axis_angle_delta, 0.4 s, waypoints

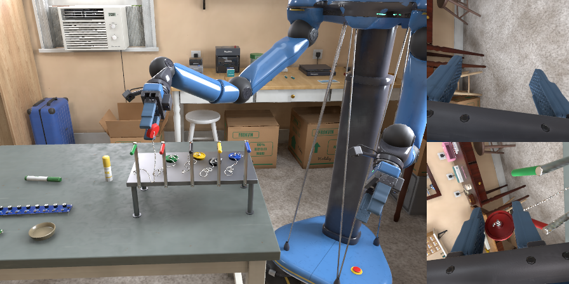R 840 -264 310, 71 47 -52, -43 -29 -85, 39. L 591 239 138, 76 0 -64, -61 -34 -72, 94. Camera 1375 388 636, -71 -58 -40, -63 78 0

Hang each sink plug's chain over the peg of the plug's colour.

right position: -3.5 4.3 -1.0; rotation: 0.71 -0.66 0.25 0.3; gripper: 3.6
left position: 0.0 0.0 0.0
